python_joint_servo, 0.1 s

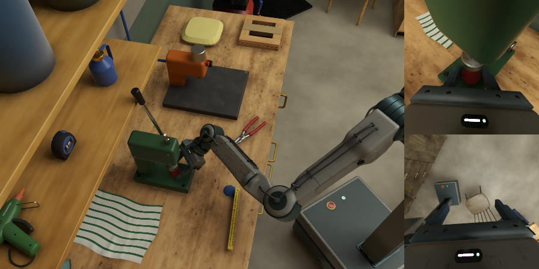R joints 21 123 104 126 -104 12, 353 -529 521, 0 0 -100, 0 -100 0, 110. L joints -3 63 87 15 -81 88, 451 795 55, 7 74 -67, 100 -9 0, 53. Torso joints 821. Camera -225 1017 1290, 51 -26 -82, -50 -86 -4
right.servo_j([0.374, 2.140, 1.811, 2.204, -1.809, 0.207])
right.gripper.move(0.110)
left.servo_j([-0.057, 1.100, 1.516, 0.263, -1.414, 1.537])
left.gripper.move(0.053)
torso.move(0.821)

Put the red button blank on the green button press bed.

left.gripper.move(0.066)
